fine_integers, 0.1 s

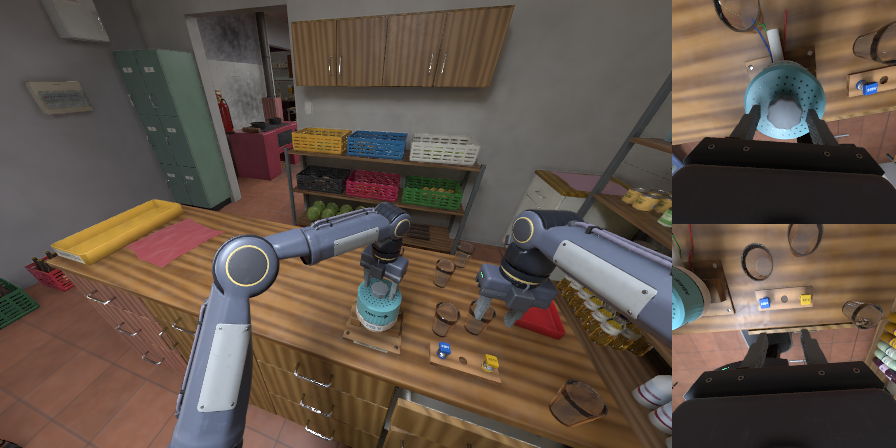R 404 -287 236, 0 0 -100, -17 -99 0, 47. L 503 -52 176, 0 1 -100, -46 -89 -1, 66. Base. Camera 62 11 665, 83 11 -54, 13 -99 0
40387,-28679,23553,-31271,2682,63,4724,50263,-5166,17581,-30458,7436,67,6619,0,0,0

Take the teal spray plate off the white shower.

40379,-28673,23557,-31273,2683,64,4724,50258,-5157,17509,-29816,9671,78,2619,-2,12,3
